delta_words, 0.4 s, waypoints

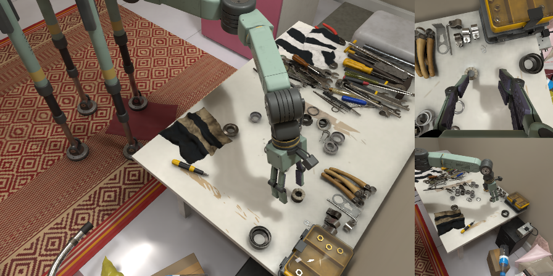R 209 749 423, 20 94 -27, -81 0 -59, 61. Camera 822, 0 79 61, 100 0 0

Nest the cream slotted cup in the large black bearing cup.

R right 10 down 3 away 5 ccw 1 tipright 1
